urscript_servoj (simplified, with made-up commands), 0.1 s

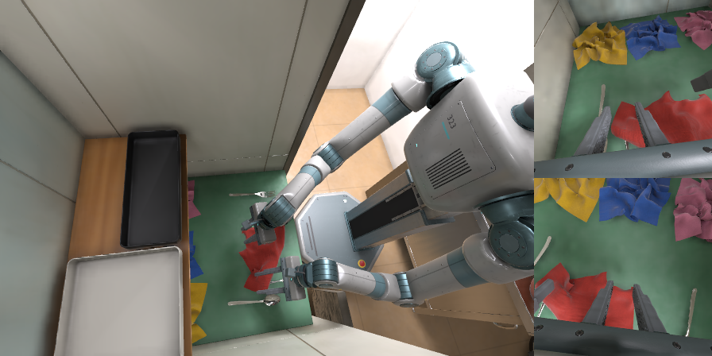R joints 31 -8 -39 86 2 -98 34, 633 70 883, 34 4 -94, 11 -99 0, 38. L joints 2 12 -11 116 2 -75 16, 602 239 870, 67 0 -74, 0 -100 0, 47. Torso joints 848. Base. Camera 696 257 1850, -16 -38 -91, -98 13 12
right: servoj([0.5368, -0.1471, -0.6754, 1.5065, 0.0397, -1.7182, 0.5894])
right: rq_move(180)
left: servoj([0.0430, 0.2152, -0.1962, 2.0315, 0.0380, -1.3051, 0.2780])
left: rq_move(162)
set_torso([0.848])
set_base([0.000, 0.000, 0.0000])

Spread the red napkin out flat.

right: servoj([0.5745, -0.2002, -0.6709, 1.3788, 0.0411, -1.6883, 0.6014])
left: servoj([0.0643, 0.2070, -0.2024, 1.9613, 0.0356, -1.2664, 0.2745])
